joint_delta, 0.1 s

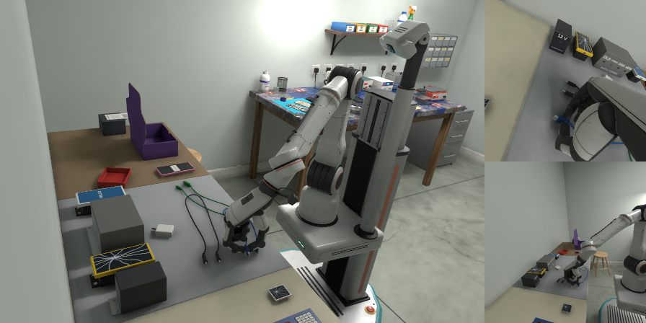R joints -34 -8 128 -41 45 58, 472 227 11, -10 13 -99, 97 -23 -12, 0, tips 25 52 154, 27 79 156, 9 62 104, -14 57 92, -30 56 83. Torso joints 291. Base. Camera 868 1001 727, -38 -82 -44, -92 38 8

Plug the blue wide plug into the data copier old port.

R469525484486503530500t501511496i501492496m500500495r500500496l501501496 B500500500
